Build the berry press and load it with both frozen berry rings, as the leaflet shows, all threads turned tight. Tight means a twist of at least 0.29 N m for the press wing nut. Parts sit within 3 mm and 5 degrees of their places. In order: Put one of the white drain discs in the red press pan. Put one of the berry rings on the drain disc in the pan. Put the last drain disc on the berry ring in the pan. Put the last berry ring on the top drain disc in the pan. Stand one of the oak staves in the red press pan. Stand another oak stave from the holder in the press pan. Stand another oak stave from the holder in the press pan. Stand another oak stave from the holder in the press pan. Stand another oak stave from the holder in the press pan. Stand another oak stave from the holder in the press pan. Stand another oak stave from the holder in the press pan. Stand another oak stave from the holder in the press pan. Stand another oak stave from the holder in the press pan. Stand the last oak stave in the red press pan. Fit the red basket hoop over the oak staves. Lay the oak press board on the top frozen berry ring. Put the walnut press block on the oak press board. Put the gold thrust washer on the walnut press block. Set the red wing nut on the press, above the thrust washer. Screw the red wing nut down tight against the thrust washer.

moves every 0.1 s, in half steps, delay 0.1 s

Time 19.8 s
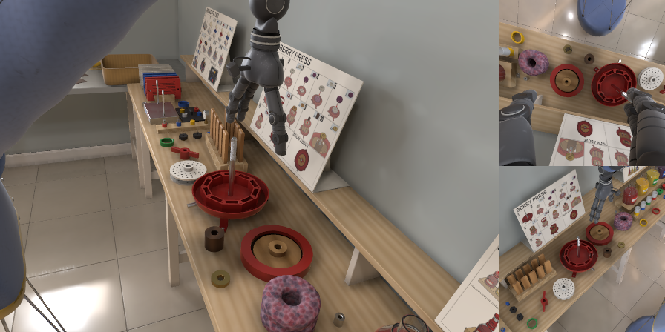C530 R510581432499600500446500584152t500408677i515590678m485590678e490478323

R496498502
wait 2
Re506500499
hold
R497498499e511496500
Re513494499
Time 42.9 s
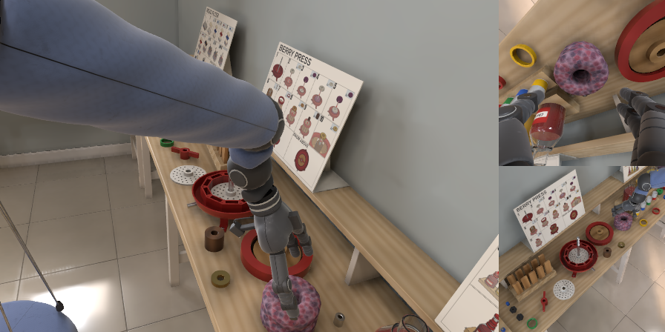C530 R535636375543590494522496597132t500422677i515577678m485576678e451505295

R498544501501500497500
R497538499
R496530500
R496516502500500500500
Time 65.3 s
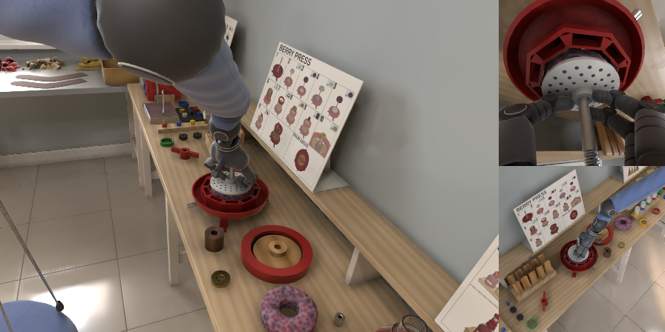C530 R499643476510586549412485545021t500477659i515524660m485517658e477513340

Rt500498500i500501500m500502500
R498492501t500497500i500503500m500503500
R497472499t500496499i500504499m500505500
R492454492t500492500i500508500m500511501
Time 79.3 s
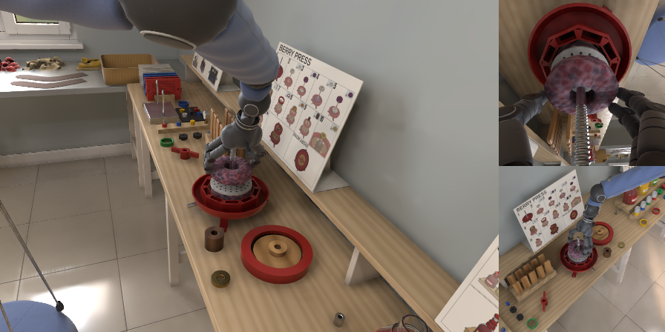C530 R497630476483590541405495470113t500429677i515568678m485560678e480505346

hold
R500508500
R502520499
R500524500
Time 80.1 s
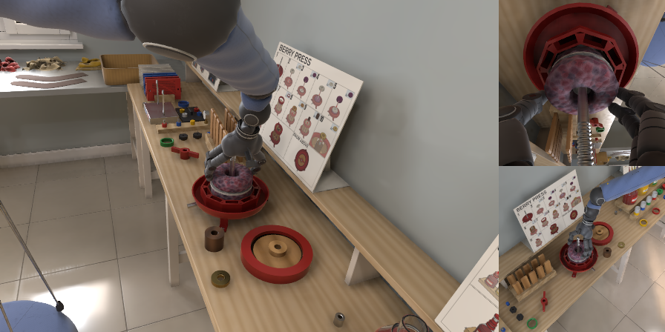C530 R498636476483590541405495470113t500429677i515568678m485560678e480508347

hold
hold
R498496501t500516502i500487501m500489501
Rt500506504i500496503m500498503
Rt500491503i500507503m500515503
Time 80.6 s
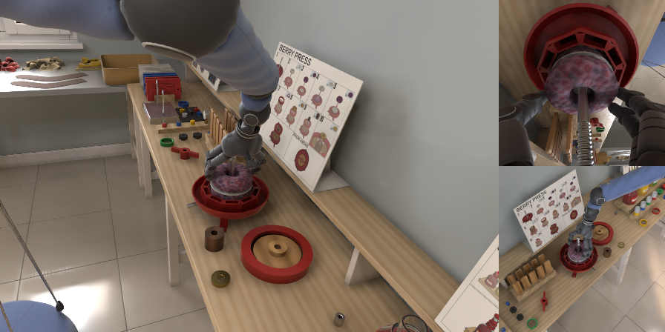C530 R498636476483590541405495470113t500429677i515568678m485560678e480508347

Rt500485501i500519500m500522501
Rt500481498i500516499m500527498
hold
Ri500507499
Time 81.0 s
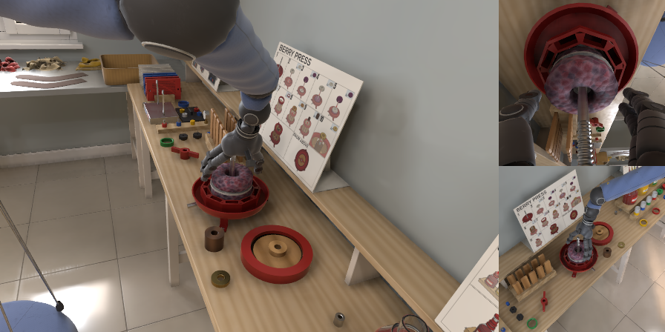C530 R498636476483590541405495470150t500412678i515585679m485585680e480508347

Rt500497499i500505499m500503499
Rt500499499
R496484502t500508500i500491500m500492500
R496458502t500512500i500489500m500489500
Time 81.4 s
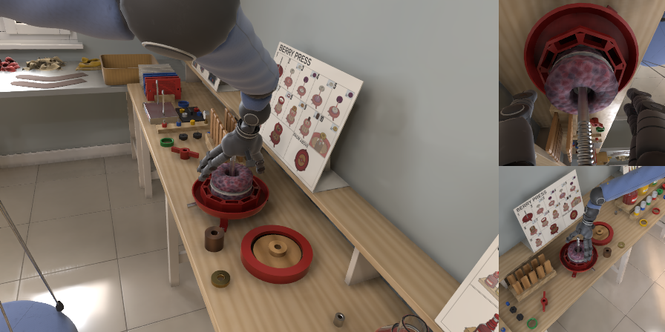C530 R498636476483590541405495470152t500408677i515590678m485590678e480508347

R495436513497500497500t500512500i500489500m500489500
R490426533489500494500t500509499i500490499m500490499e513454538
R488432562482500493500t500507499i500490499m500490499e523446586
R484448586479500492500t500506499i500490499m500490499
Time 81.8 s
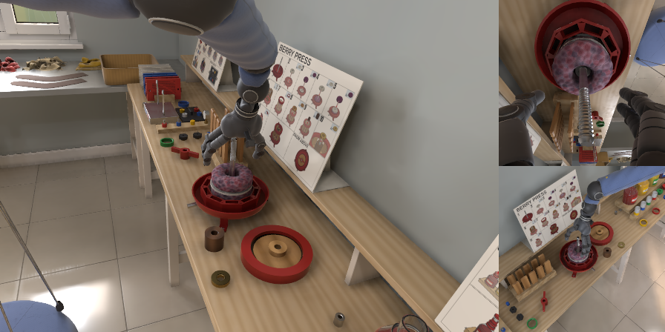C530 R497623480485592537404497471129t500423677i515574678m485575678e481502349

R481462600476498491500t500506500i500489500m500489500
R481470605476498491500t500507500i500488500m500488500
R480474603478500490500t500508500i500487500m500487500e508470656
R480474603478500490500t500508500i500488500m500488500e498468663
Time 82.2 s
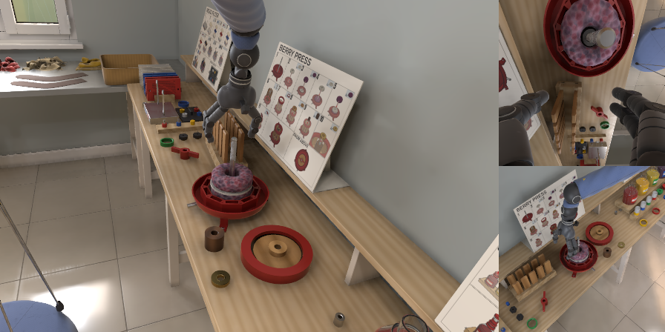C530 R494616500491597521404497471108t500431676i515561678m485561678e485493377

R482478602478500490500t500508500i500488500m500488500e490482664
R480490599475500489500t500509500i500488500m500488500e482500666
R484502582478500490500t500509500i500488500m500488500e477502644
R488518551486500493500t500510500i500488500m500488500
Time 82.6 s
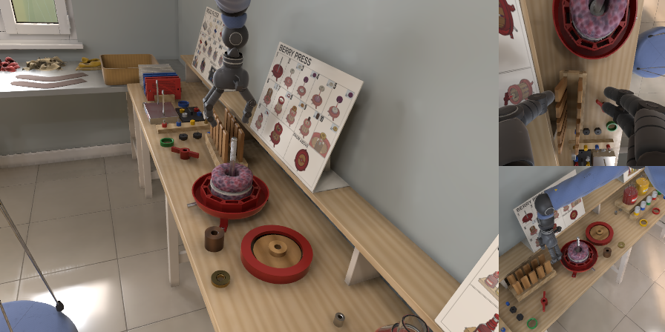C530 R491613521497600505404499471083t500441676i515546678m485547678e484489410

R494526520491500495500t500509500i500488500m500488500
R497516503t500512500i500488500m500488500
Rt500512500i500488500m500488500
Rt500512500i500488500m500488500
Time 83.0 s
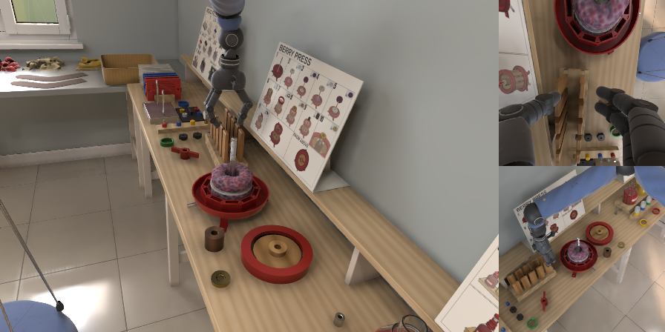C530 R490617525500600500404500471057t500453676i515532678m485533678e481490424

Rt500512500i500495500m500495500
Rt500512500i500495500m500495500
R496498502t500512500i500498500
Rt500501500
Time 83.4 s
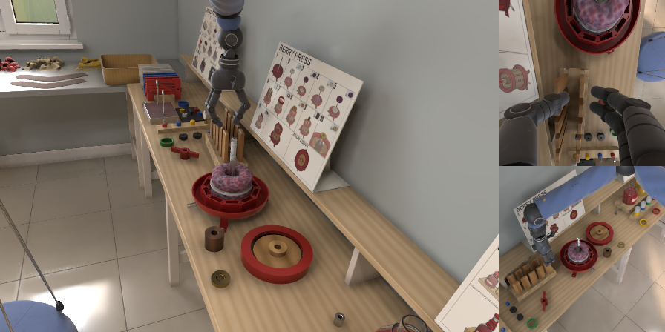C530 R490617526500600500404500471034t500468676i515524678m485524678e481490425

Rt500507498i500492498m500492498
Rt500504500i500499500m500499500
Rt500509498i500495498m500495498
R496498502t500500501i500503501m500503501
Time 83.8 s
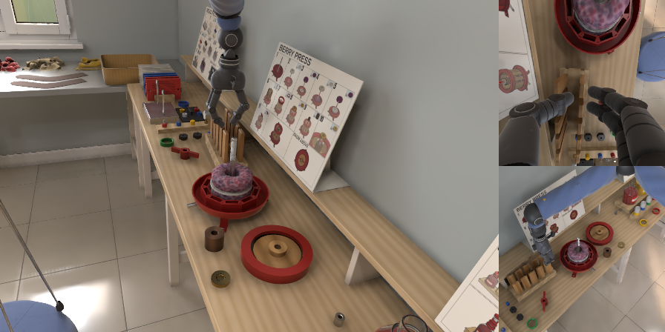C530 R490617526500600500404500471022t500475676i515520677m485520677e481490425

R497510499t500500501i500503501
R498526495
R498534495
R497534499
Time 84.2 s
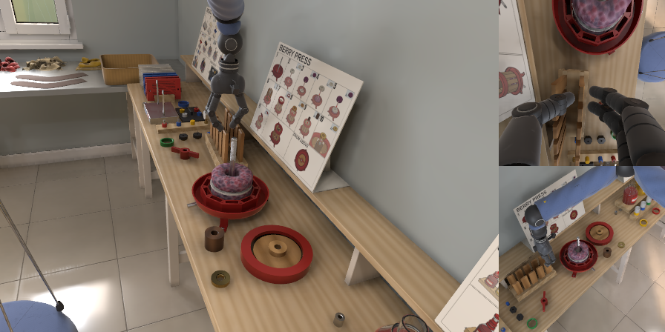C530 R490621525500600500404500471024t500476677i515522678m485522678e481492425

R496530500
R496524500
R497512499
hold
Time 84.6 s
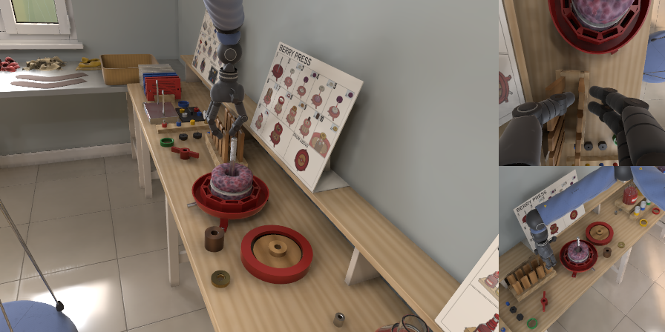C530 R490628525500600500404500471024t500476677i515522678m485522678e481497425

hold
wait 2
Rt500505500i500495500m500495500
hold
Rt500505500i500495500m500495500
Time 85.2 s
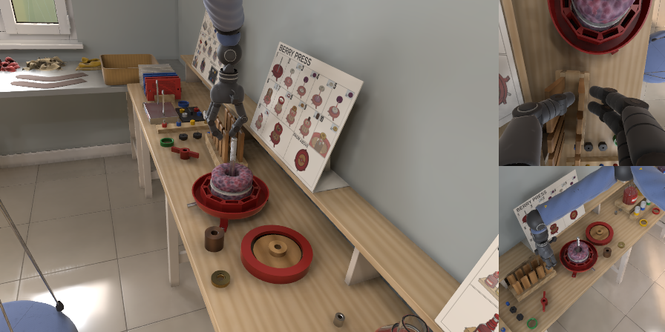C530 R490628525500600500404500471022t500477677i515522678m485521678e481497425

Rt500505500i500495500m500495500
Rt500505500i500495500m500495500
Rt500505500i500495500m500495500
Rt500501500i500499500m500499500
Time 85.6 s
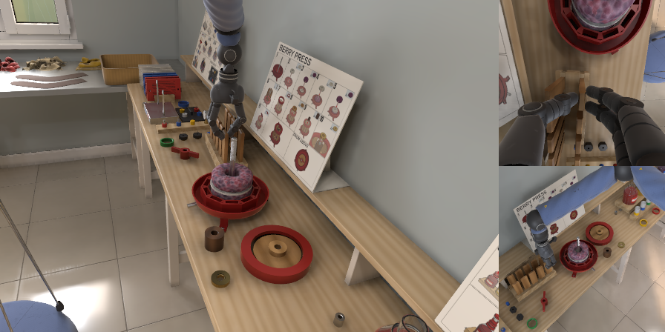C530 R490628525500600500404500471011t500482677i515516678m485516678e481497425

Rt500506497i500496498m500496498
Rt500511495i500492496m500492496
Rt500515493i500489495m500488495
R498486501
R498460501i500489496
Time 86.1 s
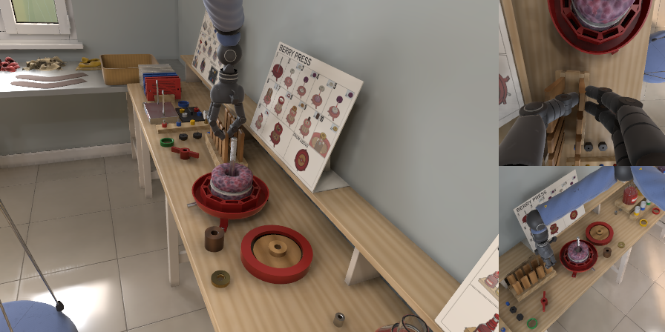C530 R490628525500600500404500471007t500485676i515514678m485514678e481497425

R497438499500492500500
R497430493500478500500e499452492
R500438480500460500500
R506448460500442500500
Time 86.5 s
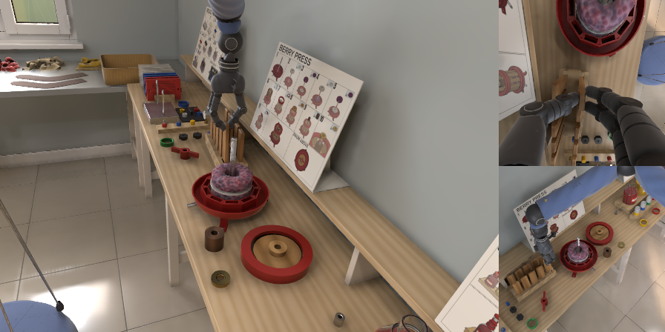C530 R490618524500600500407500464007t500485676i515514678m485514678e481490423

R509460441498430501500
R511466432498426501500
R512470429500424500500e502454445
R512474429500426500500e500456445
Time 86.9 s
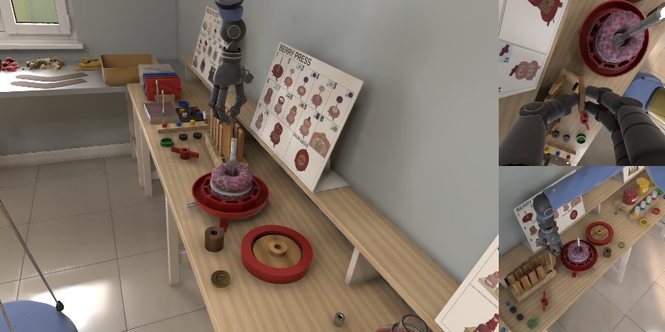C530 R493609513500600500435500424007t500485676i515514678m485514678e482479412

R511480432498426501500e499464448
R507492438498426501500e498474457
R506504454498436501500
R503516472498454501500
